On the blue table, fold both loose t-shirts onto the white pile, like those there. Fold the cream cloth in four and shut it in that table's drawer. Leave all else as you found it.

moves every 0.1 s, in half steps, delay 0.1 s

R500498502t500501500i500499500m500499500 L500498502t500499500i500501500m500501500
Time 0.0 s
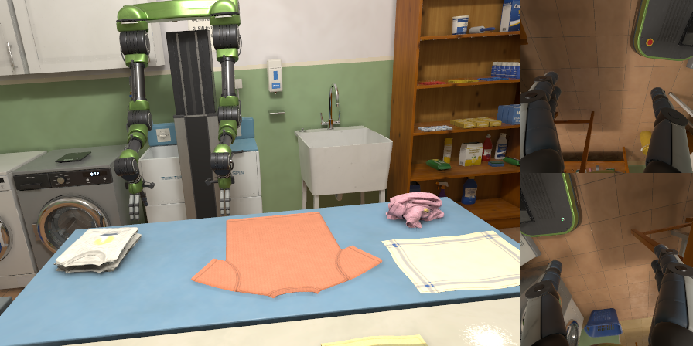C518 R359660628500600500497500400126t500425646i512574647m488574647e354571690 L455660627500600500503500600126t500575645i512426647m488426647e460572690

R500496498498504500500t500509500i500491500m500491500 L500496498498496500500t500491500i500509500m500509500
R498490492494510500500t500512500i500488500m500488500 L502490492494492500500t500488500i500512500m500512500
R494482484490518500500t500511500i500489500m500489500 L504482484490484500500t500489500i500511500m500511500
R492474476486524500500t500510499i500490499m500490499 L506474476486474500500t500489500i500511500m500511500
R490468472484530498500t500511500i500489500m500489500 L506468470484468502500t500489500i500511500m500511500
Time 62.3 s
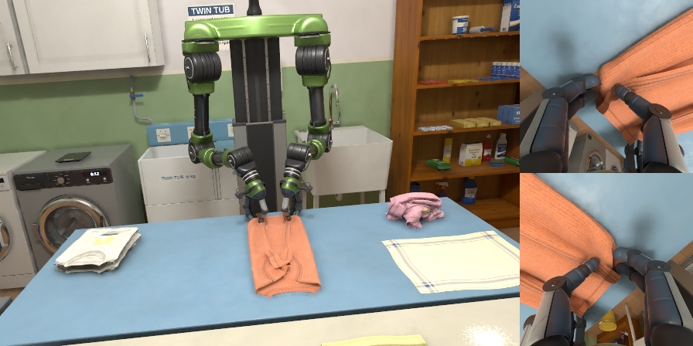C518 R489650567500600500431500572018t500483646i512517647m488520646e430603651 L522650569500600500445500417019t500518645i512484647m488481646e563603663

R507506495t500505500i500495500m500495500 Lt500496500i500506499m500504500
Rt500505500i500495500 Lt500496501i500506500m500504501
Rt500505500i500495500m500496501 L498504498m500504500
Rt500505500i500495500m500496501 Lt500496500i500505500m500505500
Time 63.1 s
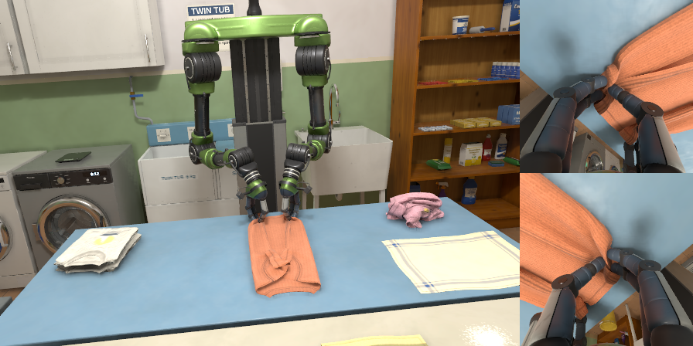C518 R490650566500600500431500572003t500491647i512509648m488512647e431604650 L521649568500600500445500417002t500510646i512494648m488489647e563603662

Rt500504498i500496498m500499499 Lm500506500
Rt500514494i500490495m500492496 Lt500500499m500506499
R500506500t500524488i500483491m500485493 Lm500506500
Rt500530482i500477487m500479490 Lt500500501m500506500
Lt500495498i500507497m500505498
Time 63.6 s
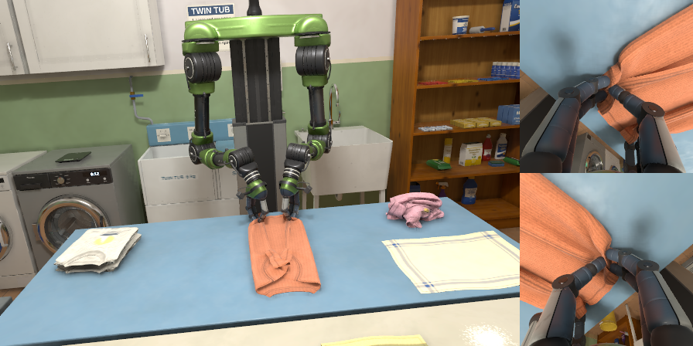C518 R490650566500600500431500572000t500492646i512507647m488511646e431604650 L521649568500600500445500417000t500512646i512497648m488495648e563603662

Lt500484492i500515492m500513493
Lt500474486i500522488m500520489
R498502500 L500502500t500473485i500523487m500521488
R498494498502500500500 L500494498i500522487
R499482494 L503482494
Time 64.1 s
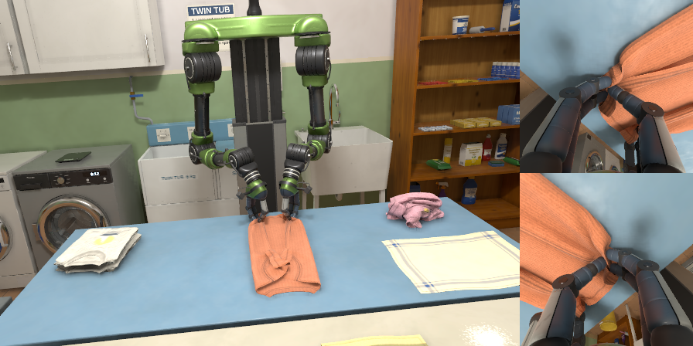C518 R490650566500600500431500572000t500492646i512507647m488511646e431604650 L521650568500600500445500417000t500510645i512499647m488497646e563603662

R499464488 L503466488
R500450482500502500500 L503452484500498500500
R500444478 L502444478
R498442476500504502500 L502442476
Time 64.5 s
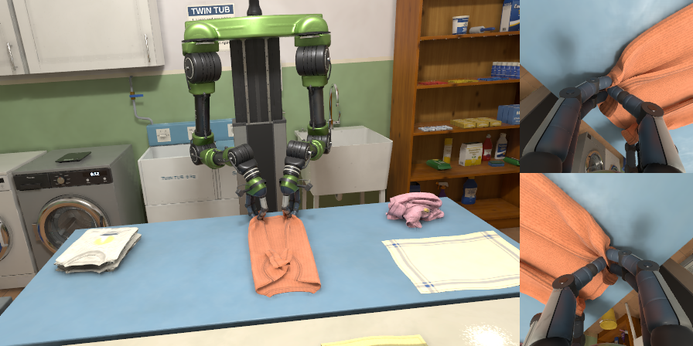C518 R490644564500600500431500572000t500492645i512507647m488511646e433605648 L521644566500600500445500416000t500510645i512499647m488497646e561604660

R499444472 L502444472500498500500
R499444468500504500500 L503444468500496500500
R499446466500504500500 L503446466
R501448464500506500500 L503448462500496498500
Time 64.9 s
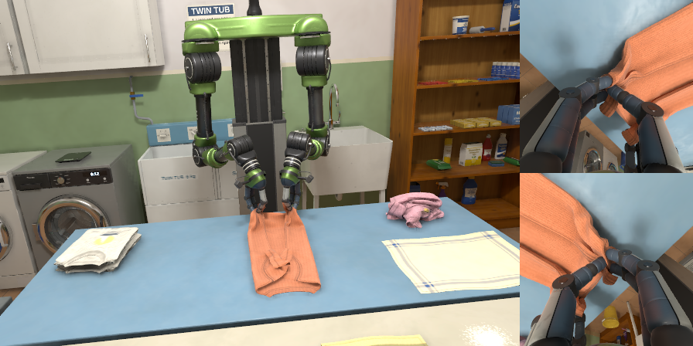C518 R490635559500600500432500574000t500492645i512507647m488511646e437606642 L522635561500600500446500416000t500510645i512499647m488497646e558605653

R502450460500506500500 L504452460500496498500
R502454458500506500500 L504454458
R502456456500506500500 L504456456500496500500
R502458454500506502500 L502456454500496500500
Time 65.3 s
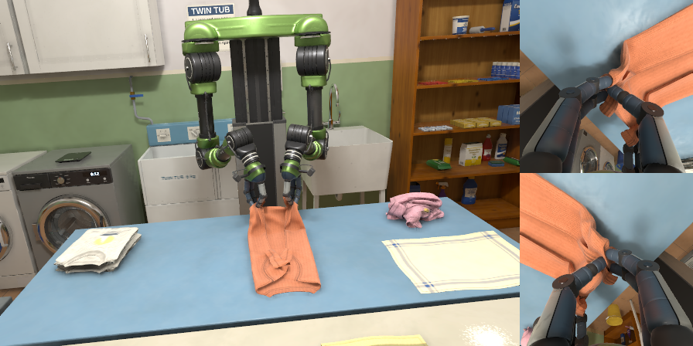C518 R490628552500600500435500576000t500492645i512507647m488511646e442606634 L522628555500600500448500415000t500510645i512499647m488497646e555606644

R502460450500506502500 L502458452500496500500
R502462450500506500500 L500462450500496500500
R503466448500506500500 L503466448500496500500
R503468446500506500500 L503468446500496500500
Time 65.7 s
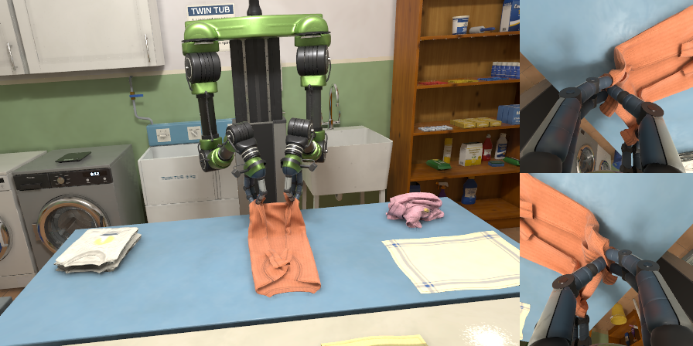C518 R491622544500600501437499578000t500492645i512507647m488511646e446606625 L523622547500600500450500413000t500510645i512499647m488497646e552606634

R503470444500506500500 L503470446500494500500
R503472444500506500500 L503472444
R503476444500506500500 L503474444498494500500
R503478442498506500500 L501476442498494500500
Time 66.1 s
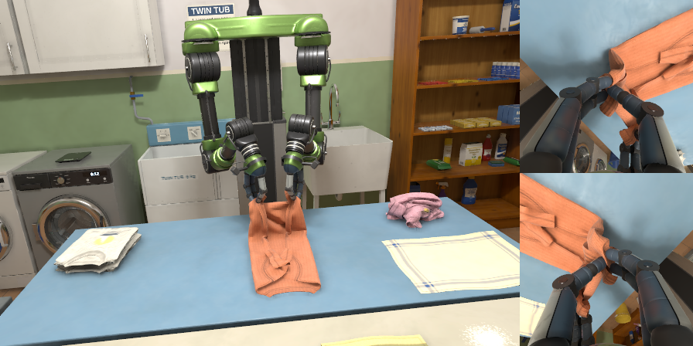C518 R491617535500600501440499580000t500492645i512507647m488511646e450605615 L523617538500600501452501412000t500510645i512499647m488497646e550605623

R501478442498506500500 L501480442498494500500
R501482444 L501482444
R502484450498504500500 L502486450500496500500
R502488458500504500500 L502488458500496500500
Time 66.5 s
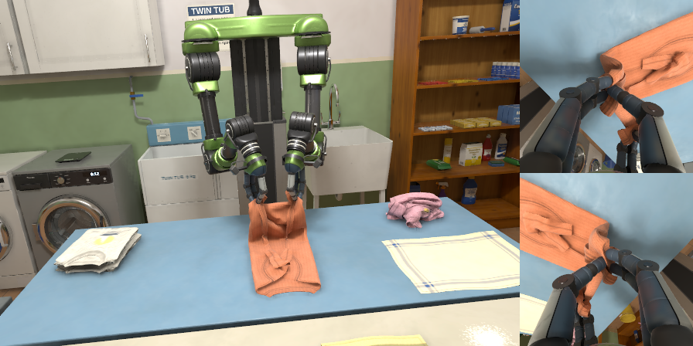C518 R492614526500600501442499582000t500493645i512507647m488511646e453603607 L523614528500600500455500411000t500510645i512499647m488497646e548603614

R501492468 L501492468
R500494478 L502494478
R501496488498502500500 L501496488
R500498496
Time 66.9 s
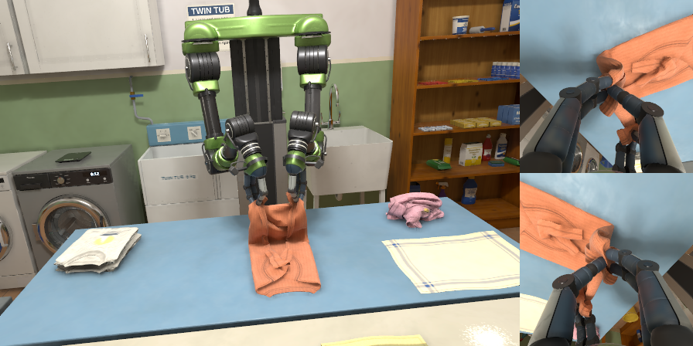C518 R492613520500600501443499582000t500493645i512507647m488511646e455601603 L524613523500600501456500410000t500510645i512499647m488497646e547602610

hold
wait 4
R500498504
hold
hold
